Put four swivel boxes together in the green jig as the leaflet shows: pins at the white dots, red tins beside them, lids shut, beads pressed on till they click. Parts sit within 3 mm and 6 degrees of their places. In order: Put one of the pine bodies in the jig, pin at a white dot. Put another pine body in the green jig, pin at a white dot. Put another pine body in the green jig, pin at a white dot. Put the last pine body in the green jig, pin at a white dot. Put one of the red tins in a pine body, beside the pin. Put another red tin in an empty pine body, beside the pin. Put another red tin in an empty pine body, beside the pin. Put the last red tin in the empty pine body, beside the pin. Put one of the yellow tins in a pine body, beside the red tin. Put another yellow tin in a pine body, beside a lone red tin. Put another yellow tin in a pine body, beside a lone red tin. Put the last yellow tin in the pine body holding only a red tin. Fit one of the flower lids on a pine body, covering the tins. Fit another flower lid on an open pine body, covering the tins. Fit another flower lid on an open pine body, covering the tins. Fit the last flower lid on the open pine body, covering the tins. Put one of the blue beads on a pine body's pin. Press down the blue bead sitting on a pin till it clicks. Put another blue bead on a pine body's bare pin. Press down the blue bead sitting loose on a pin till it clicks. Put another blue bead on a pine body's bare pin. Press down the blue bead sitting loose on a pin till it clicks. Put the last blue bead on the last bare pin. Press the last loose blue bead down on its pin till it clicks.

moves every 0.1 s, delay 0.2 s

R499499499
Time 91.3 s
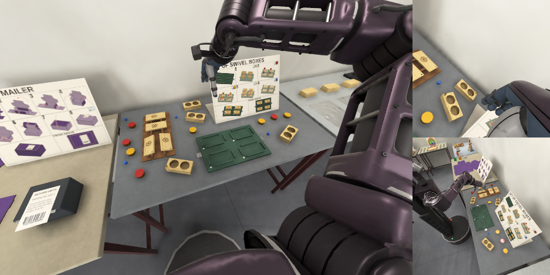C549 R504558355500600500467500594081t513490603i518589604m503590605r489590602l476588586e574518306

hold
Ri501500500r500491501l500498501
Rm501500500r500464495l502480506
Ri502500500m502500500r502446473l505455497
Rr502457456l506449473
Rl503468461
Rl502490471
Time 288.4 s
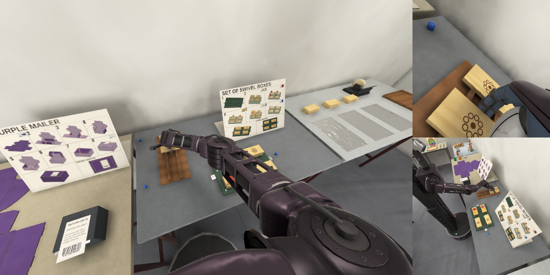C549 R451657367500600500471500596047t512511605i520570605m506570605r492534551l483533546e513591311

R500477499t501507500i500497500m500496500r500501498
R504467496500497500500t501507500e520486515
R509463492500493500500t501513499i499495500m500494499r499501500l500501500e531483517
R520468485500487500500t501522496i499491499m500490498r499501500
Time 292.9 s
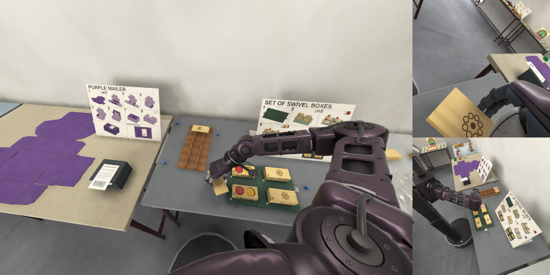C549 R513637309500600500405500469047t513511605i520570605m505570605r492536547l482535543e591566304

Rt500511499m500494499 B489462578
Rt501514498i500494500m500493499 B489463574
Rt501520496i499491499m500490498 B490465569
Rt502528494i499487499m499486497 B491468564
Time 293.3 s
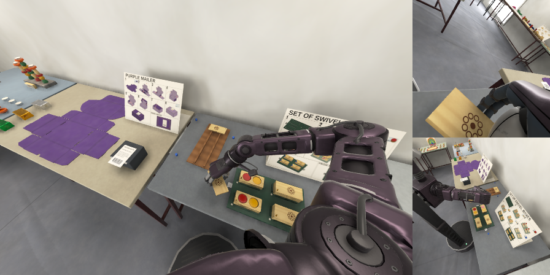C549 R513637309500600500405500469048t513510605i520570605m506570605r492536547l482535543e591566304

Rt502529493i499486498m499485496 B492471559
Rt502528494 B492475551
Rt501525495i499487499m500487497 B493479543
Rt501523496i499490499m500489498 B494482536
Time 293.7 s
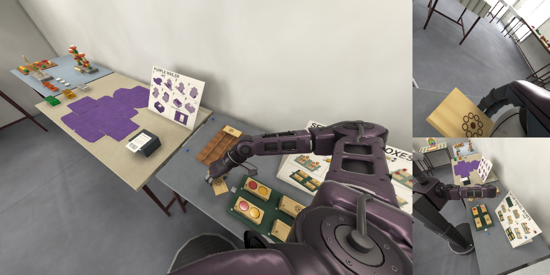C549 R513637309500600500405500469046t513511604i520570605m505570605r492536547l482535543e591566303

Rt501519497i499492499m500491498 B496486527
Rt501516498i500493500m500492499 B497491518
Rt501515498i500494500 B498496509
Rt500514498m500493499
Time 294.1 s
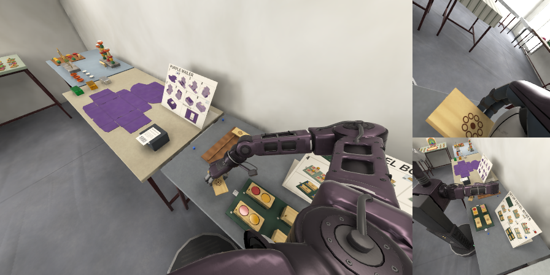C549 R513637309500600500405500469047t513510605i520570605m505570605r492536547l482535543e591566301

Rt501518497i499492499m500491498
Rt501522496i499489499m499489497
Rt501525495i499488499m499487497
hold
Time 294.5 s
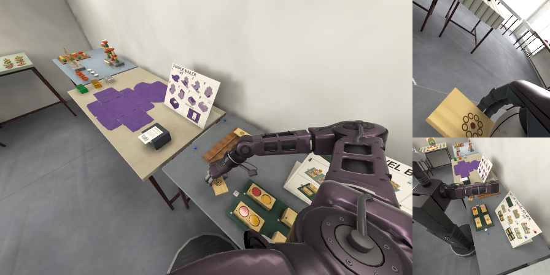C549 R513637309500600500405500468047t513510604i520570605m506570605r492536547l482535543e592566302

Rt501524495
Rt502523496i499489499m500488498
hold
Rt501521496i499490499m500489498
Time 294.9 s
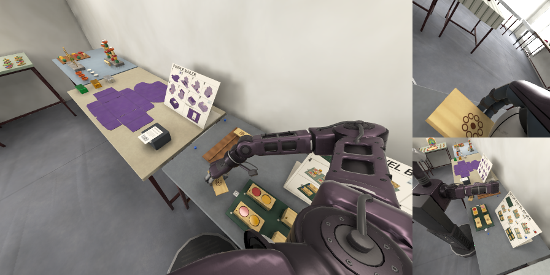C549 R513637309500600500405500469047t513510605i520570605m505570605r492536547l482535543e592566301

Rt501520497i500491499m500490498
R500500502t501518497i500492499
R504500511500497500500m500491498
R509500518500493500500t501517497
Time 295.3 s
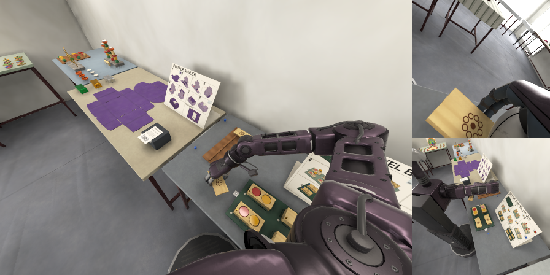C549 R513637310500600500405500468047t513510605i520570605m506570605r492536547l482535543e592566302

R517500517500487500500t501517498
R525500506500483500500t501518497
R529499482500482500500t501521497i499491500m499490498
R530500461500482499500t501523496i499490500m499489498
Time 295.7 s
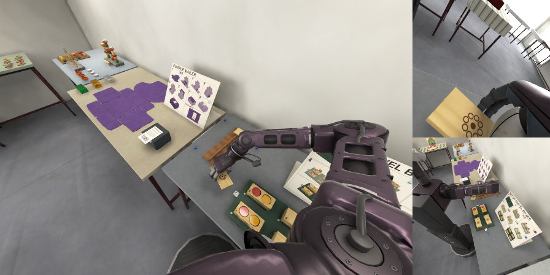C549 R520637315500600500412500453047t513510604i520570605m506570605r492536547l482535543e592566301

R527501451500483499500
R523502452500486500500i499489499
R519506459500489500500t501524495m500488497
R515511467500491500500
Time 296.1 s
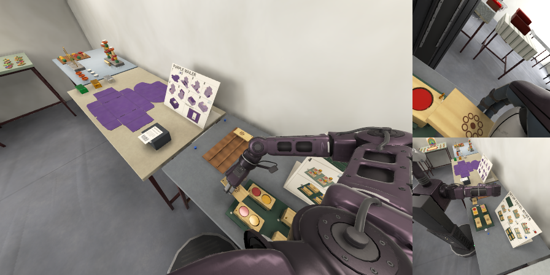C549 R532638298500600500426500433047t513510604i520570606m505570605r492536547l482535543e600564291

R509515478499494499500
R505516487499496499500
R501510495t501523496
Rt501521497i500490499m500489498
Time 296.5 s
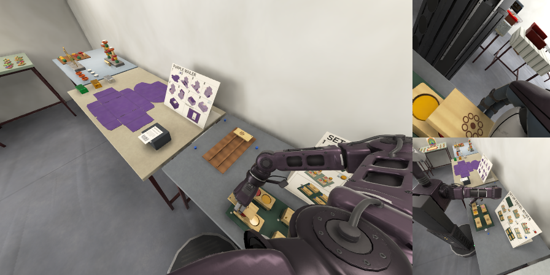C549 R537644288500600500433500426047t513511604i519570606m505570605r492536547l482535543e602565288

Rt501520497i500491499m500490498
Rt501518497i500492499m500491498
Rt501518497i499493499
hold
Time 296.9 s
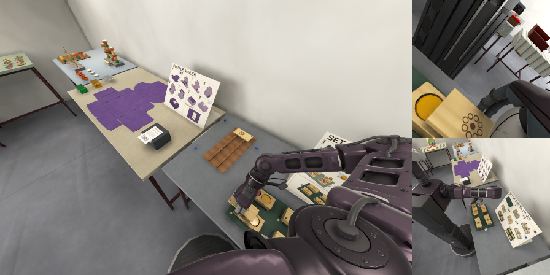C549 R537644287500600500433500426047t513510605i520570605m505570605r492536547l482535543e602565288

R499500500t501520497i499491499m500490498
Rt501522496i500490499m500489498
R499500500
hold
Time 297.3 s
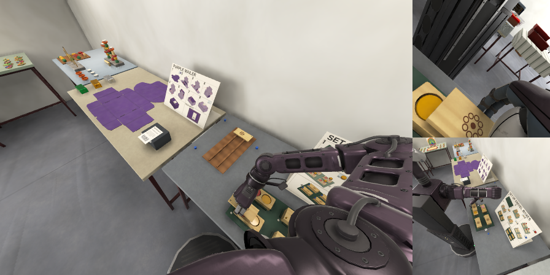C549 R537645287500600500433500426047t513510605i520570605m506570605r492536547l482535543e602565288

hold
R504500494
R509501488500500501500t501521497
R511502485
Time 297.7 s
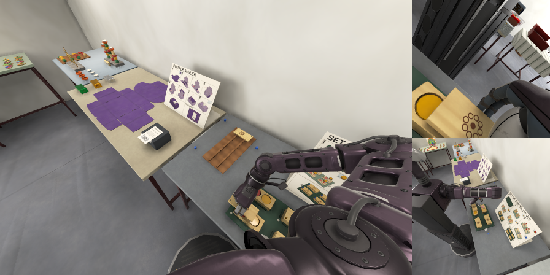C549 R538645287500600500433500426047t513510605i520570605m506570605r492536547l482535543e603565288

R511502486
R508502489t502520497i499491500m499490498
R505502493
R502503496
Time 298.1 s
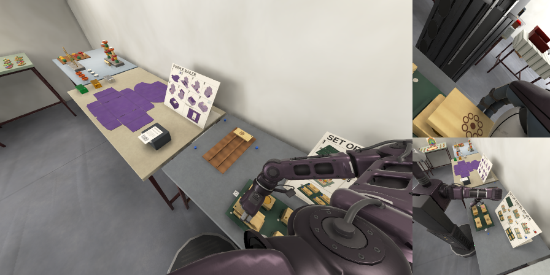C549 R542646281499600500433500426047t513510605i520570605m506570605r492536547l482535543e606563283

R500504499t501522496i499490499m500489498
R499505500t501524495i499489498m500488497
R499506500t502525495
Ri499489499
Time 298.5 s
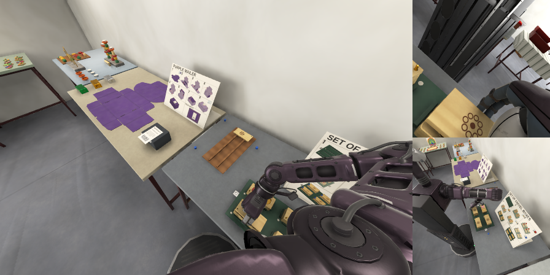C549 R543647280499600500433499426047t513510605i520570605m506570605r492536547l482535543e606563283

Rt502523496
Rt501522496i499490500m499489498
Rt501521496
R499500500t501519497i499491499m500490498
